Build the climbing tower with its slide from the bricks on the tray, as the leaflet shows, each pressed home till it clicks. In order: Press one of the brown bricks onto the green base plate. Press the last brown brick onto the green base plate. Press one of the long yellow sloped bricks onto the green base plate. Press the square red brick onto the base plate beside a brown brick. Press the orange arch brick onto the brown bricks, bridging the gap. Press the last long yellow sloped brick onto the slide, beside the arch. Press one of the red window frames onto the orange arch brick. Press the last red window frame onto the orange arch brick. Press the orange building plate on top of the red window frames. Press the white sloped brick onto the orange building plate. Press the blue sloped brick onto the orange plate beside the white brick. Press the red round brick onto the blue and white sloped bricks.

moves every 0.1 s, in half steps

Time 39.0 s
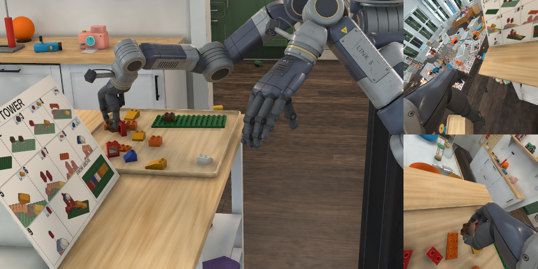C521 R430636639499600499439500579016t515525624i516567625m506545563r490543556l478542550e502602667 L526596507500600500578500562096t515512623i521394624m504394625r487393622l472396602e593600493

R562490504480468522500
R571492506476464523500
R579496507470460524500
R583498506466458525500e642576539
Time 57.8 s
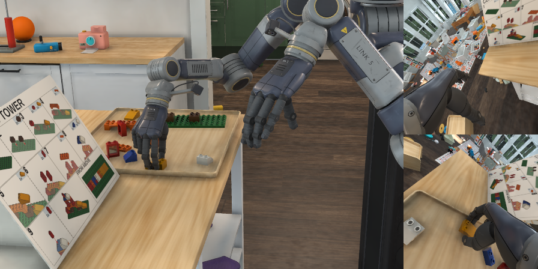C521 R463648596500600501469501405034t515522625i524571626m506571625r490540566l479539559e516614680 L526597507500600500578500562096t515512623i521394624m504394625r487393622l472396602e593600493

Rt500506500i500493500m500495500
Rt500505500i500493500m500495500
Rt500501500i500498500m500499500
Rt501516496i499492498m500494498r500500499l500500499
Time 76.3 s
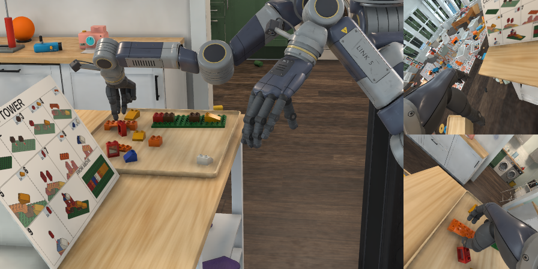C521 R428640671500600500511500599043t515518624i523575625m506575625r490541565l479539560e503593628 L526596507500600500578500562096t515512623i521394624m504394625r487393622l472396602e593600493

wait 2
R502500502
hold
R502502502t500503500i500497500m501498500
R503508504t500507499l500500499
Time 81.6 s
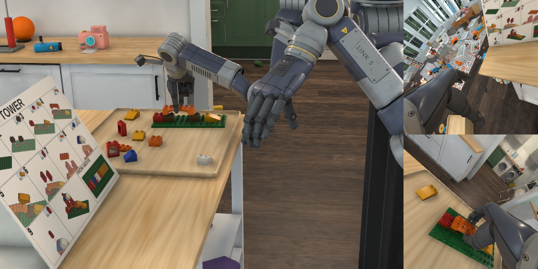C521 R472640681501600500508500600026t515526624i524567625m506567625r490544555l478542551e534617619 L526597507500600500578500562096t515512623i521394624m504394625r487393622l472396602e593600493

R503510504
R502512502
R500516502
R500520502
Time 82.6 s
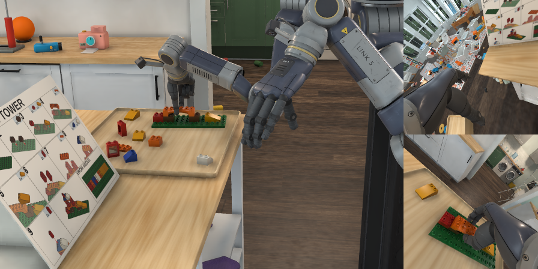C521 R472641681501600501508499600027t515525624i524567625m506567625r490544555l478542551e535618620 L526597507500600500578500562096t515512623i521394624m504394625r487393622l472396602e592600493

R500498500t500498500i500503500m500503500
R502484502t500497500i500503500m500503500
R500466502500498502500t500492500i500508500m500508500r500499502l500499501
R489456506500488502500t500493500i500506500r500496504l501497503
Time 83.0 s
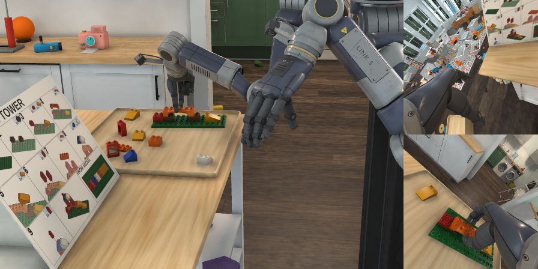C521 R472638681501600500507500600036t515521624i524572625m506571625r490543556l478542551e534617619 L526597507500600500578500562096t515512623i521394624m504394625r487393622l472396602e592600493

R476454513500474500500t500496500m500504500r500499505l500499504
R461464520500460500500m500501500r500499503l500499503
R448476525500448500500r500500506l501499506e471488510
R442486526500442500500t500501500e472490514
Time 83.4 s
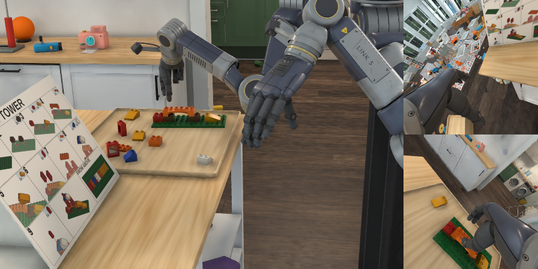C521 R464630685501600501479500598044t515517624i524576625m506576625r490541561l478539556e528614620 L526597507500600500578500562096t515512623i521394624m504394625r487393622l472396602e593600493

R440494526498438502500r500499504e472494522
R438502527498438502500l500500501e469496529
R438508527500438502500r500500501e466496533
R440514526500438502500e465494538
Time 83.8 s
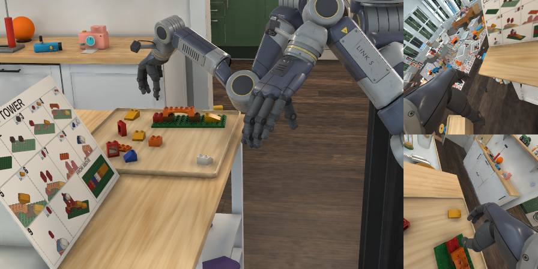C521 R450630690501600501437500578044t515518624i524576625m506576625r490540565l479539559e521613626 L526597507500600500578500562096t515512623i521394624m504394625r487393622l472396602e593600493

R442518526498440502500
R445522523498446502500
R453526522498452502500
R468530515498466502500
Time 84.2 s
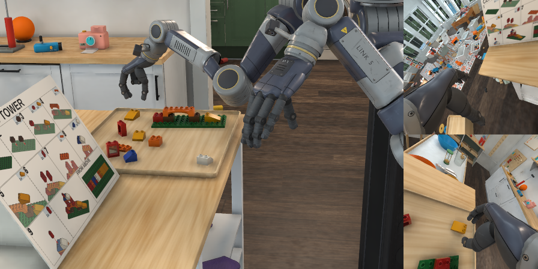C521 R438634695500600500411500546044t515518624i524576625m506576625r490540566l479539559e513611635 L526596507500600500578500562096t515512623i521394624m504394625r487393622l472396602e593600493

R481530508500480502500
R494524501
R500516500500498500500
R502510502
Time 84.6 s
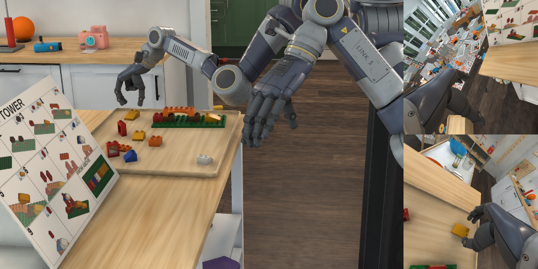C521 R435640696500600500407500537044t515518624i524576625m506576625r490540566l479539559e513612638 L526596507500600500578500562096t515512623i521394624m504394625r487393622l472396602e593600493

R502506502
hold
hold
hold
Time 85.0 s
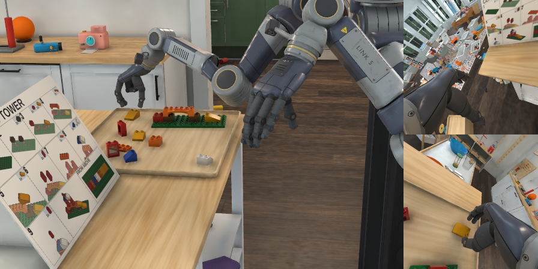C521 R435641696500600500407500537044t515518624i524576625m506576625r490540566l479539559e514612638 L526596507500600500578500562096t515512623i521394624m504394625r487393622l472396602e593600493

R502508502
R503520504
R503530504498502500500
R502534502
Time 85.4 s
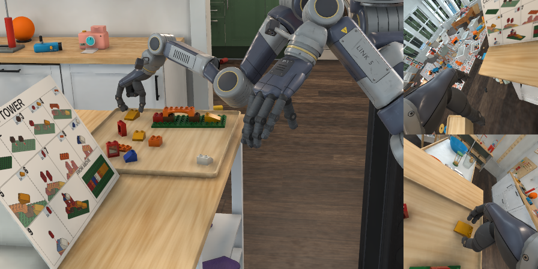C521 R436645696500600500408500538044t515518624i524576625m506576625r490540566l479539559e515614639 L526596507500600500578500562096t515512623i521394624m504394625r487393622l472396602e593600493

R502526502
R502516500
hold
hold
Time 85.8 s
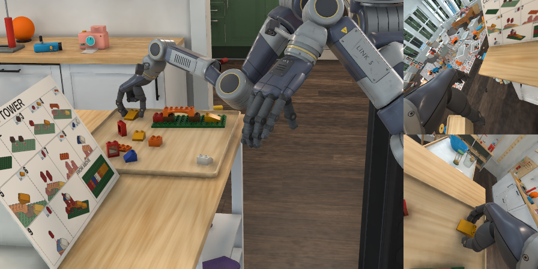C521 R436649696500600500408500538044t515518624i524576625m506576625r490540566l479539559e516615639 L526596507500600500578500562096t515512623i521394624m504394625r487393622l472396602e593600493

hold
Rt500505500i500495500m500496500
hold
Rm500496500
Rt500504500i500495500m500496500
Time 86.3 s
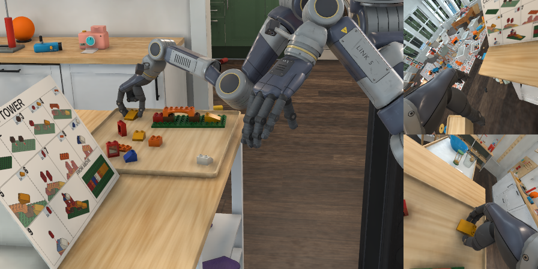C521 R436649696500600500408500538034t515522624i524571625m506572625r490540566l479539559e516615639 L526596507500600500578500562096t515512623i521394624m504394625r487393622l472396602e593600493

Rt500504500m500496500
Rt500504500i500495500m500496500
Rt500499500i501500500m500496500
Rt501507498i500497499m500498499
Rt502522494i499490497m500492497r500500498l500501498
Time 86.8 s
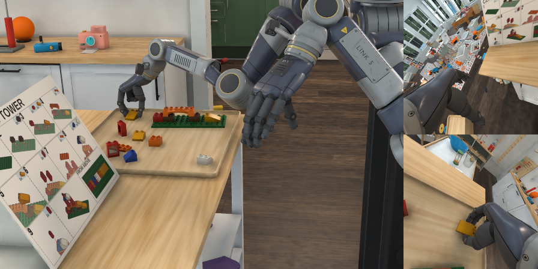C521 R436649696500600500408500538030t515523624i524568625m506568625r490540566l479539559e516615639 L526596507500600500578500562096t515512623i521394624m504394625r487393622l472396602e593600493

Rt504536487i497483495m500486494r500500497l501500497
R502490502500498500500t504537485i497481494m500483493l501500497
R504472501t504537484i497480493m499482492r500500497l501501497e489490494
R514456497500488502500i498479493r499500497l500500498e489488494
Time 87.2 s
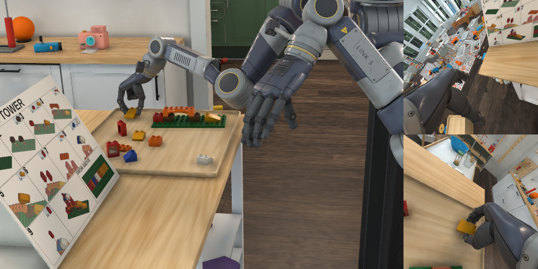C521 R436646696500600500407500538026t515527624i524567625m507568625r491540563l479539556e515614638 L526596507500600500578500562096t515512623i521394624m504394625r487393622l472396602e593600493

R531448492500472500500m499481492l500500498
R546446487500458500500r500500497l500500498
R558452484500446500500
R564462483500438500500i496480493r500501497l500501498
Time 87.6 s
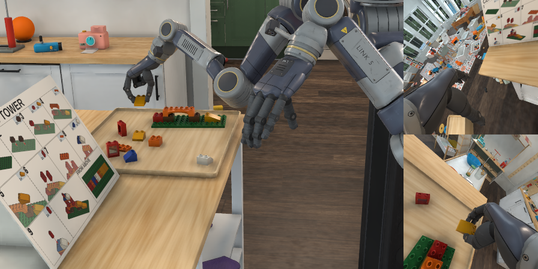C521 R445635694500600500400499509026t515527624i525567625m507568625r490540559l479540553e515614640 L526597507500600500578500562096t515512623i521394624m504394625r487393622l472396602e593600493

R568470482500436498500
R570476482498434498500
R570478482498434498500r500501499l500501499
R558484484498446498500e492498522
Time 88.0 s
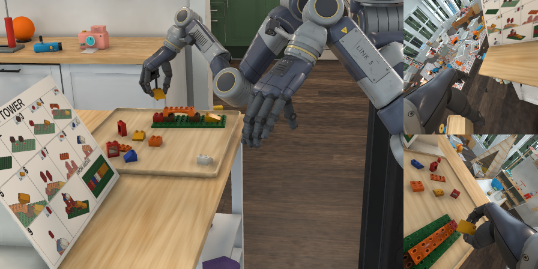C521 R459629689500600500408500461026t515527624i524567625m507568625r490541557l478541552e515616646 L526596507500600500578500562096t515512623i521394624m504394625r487393622l472396602e593600493

R537492491498466498500
R518490507502482502500r500501499l500501499e474476493
R511488516505488503500e433418450
R519498492500484498500e419374422
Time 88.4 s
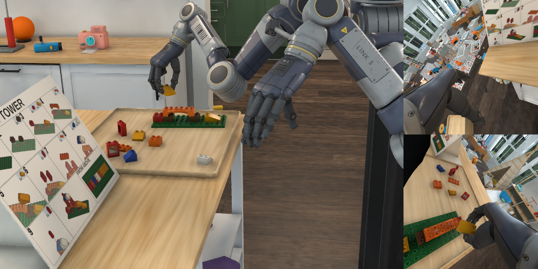C521 R464627690498600502416499446026t515527624i524567625m507568625r490542556l478542551e507608643 L526596507500600500578500562096t515512623i521394624m504394625r487393622l472396602e592600493

R522506475495480495500e446396446
R521502484497482496500e473438475
R520498496500484498500e480454490
R520496498500484498500e480450490
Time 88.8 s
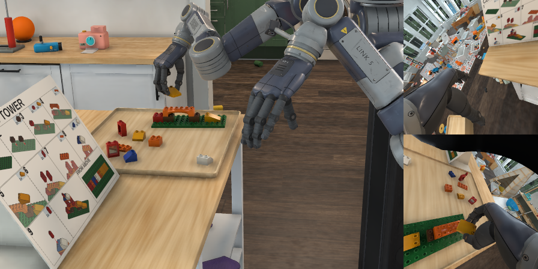C521 R469627686500600500424500435026t515527624i524567625m507568625r490542556l478542551e499591635 L526597507500600500578500562096t515512623i521394624m504394625r487393622l472396602e593600493

R535498493502468500500e470414492
R556498485502448500500e465386501
R567502478500436500500e475398505
R569508480500434498500e485426509
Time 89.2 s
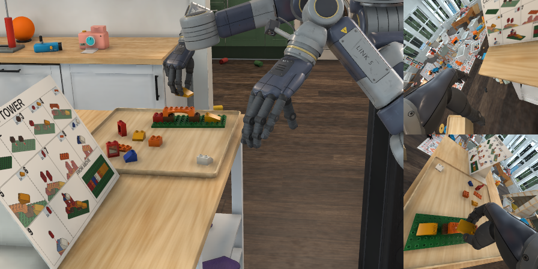C521 R479628683499600500451500413026t515527624i524567625m507568625r490542556l478542551e493571635 L526597507500600500578500562096t515512623i521394624m504394625r487393622l472396602e593600493

R564520483500440498500e495464503
R556532487500446498500e500496500
R539538492500462498500e500500500
R522540496500480500500e498494509
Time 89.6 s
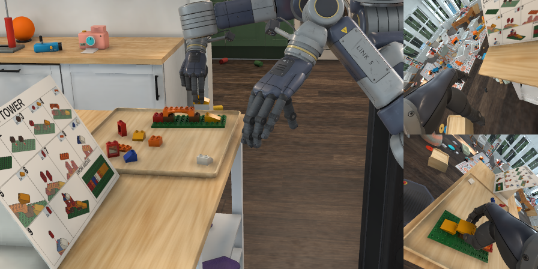C521 R491634680500600500487500401026t515527624i524567625m507568625r490542556l478542551e492566635 L526596507500600500578500562096t515512623i521394624m504394625r487393622l472396602e593600493

R510532500500492500500e496490511
R504518501e497490507
R500508502e497488507
Re497484507
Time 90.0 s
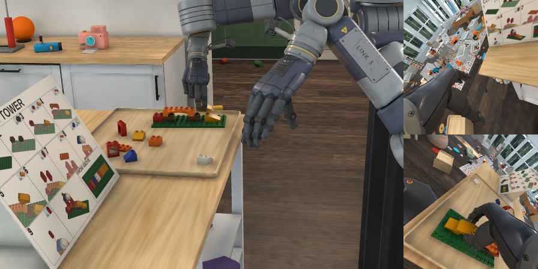C521 R492639680500600500491500400026t515527624i524567625m507568625r490542556l478542551e491564637 L526596507500600500578500562096t515512623i521394624m504394625r487393622l472396602e593600493

R502502502
R502500500
hold
hold
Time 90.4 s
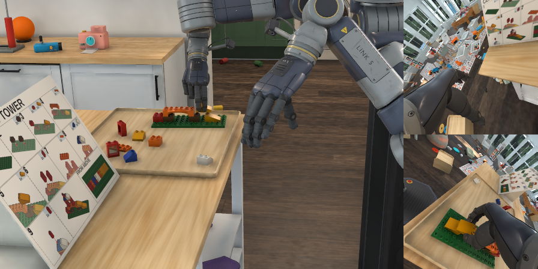C521 R492639679500600500491500400026t515527624i524567625m507568625r490542556l478542551e491562637 L526596507500600500578500562096t515512623i521394624m504394625r487393622l472396602e593600493

hold
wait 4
R496504503500504498500e498494509
R493508504500506498500e496484511
R494508501e498484509
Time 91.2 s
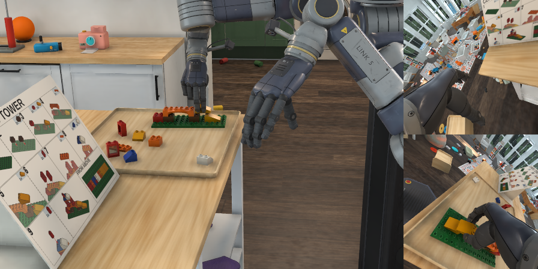C521 R491640680501600500489500401026t515527624i524567625m507568625r490542556l478542551e491561639 L526597507500600500578500562096t515512623i521394624m504394625r487393622l472396602e593600493

R498506498500502500500e499484506
R498506498
R498506498
R502508500
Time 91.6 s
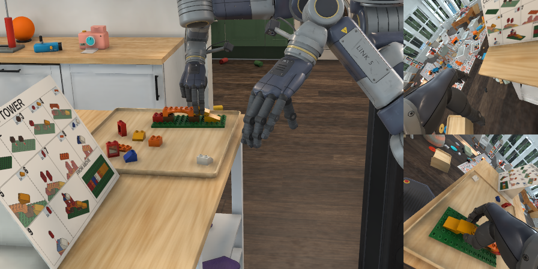C521 R490641679502600500488500401025t515527624i524567625m507568625r490542556l478542551e490559640 L526596507500600500578500562096t515512623i521394624m504394625r487393622l472396602e593600493

R502512502500500502500
R502516502501500504500
R504518501501500504500
R502516502
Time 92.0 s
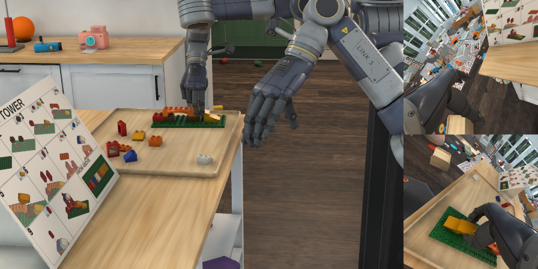C521 R490643679499600500488500401025t515527624i524567625m507567624r490542556l478542551e490560640 L526596507500600500578500562096t515512623i521394624m504394625r487393622l472396602e593600493

hold
hold
R502508502t502520494i499490497m499491497
R502502502t500501500i500500501m500499500
R502500502t500499500i500502500m500501500
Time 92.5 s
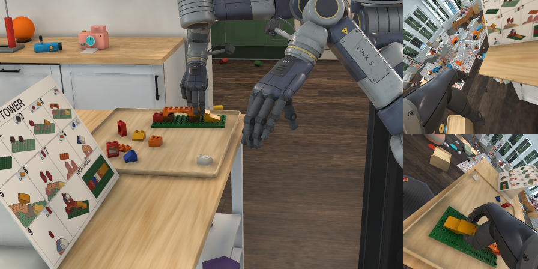C521 R490642679499600500488500401027t515526624i524567625m506568625r490542556l478542551e491560639 L526597507500600500578500562096t515512623i521394624m504394625r487393622l472396602e592600493

R503496504t500498500i500503500m500503500
R503478504t500497500i500503500m500503500
R502458502t500491500i500508500m500508500r500499502l500499501e502470498
R502448500500500498500t500493500r500497503l501497503e502452502
